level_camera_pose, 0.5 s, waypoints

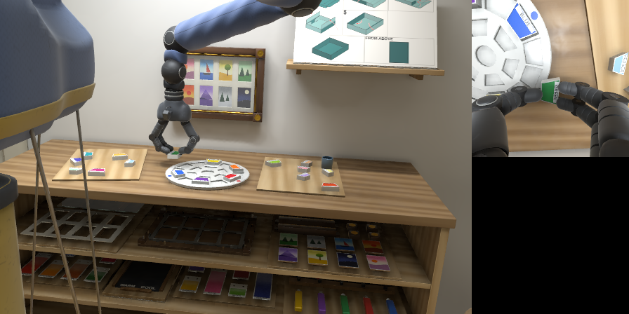R -186 415 1420, 0 100 2, -97 0 26, 24, tips 0 -25 159, 15 22 160, -15 22 161. Base. Camera 1263, 1 29 96, 100 -3 0
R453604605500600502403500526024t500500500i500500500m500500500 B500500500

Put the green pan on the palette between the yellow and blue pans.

R462606598501600500420500561010t500506497i500496498m500495498
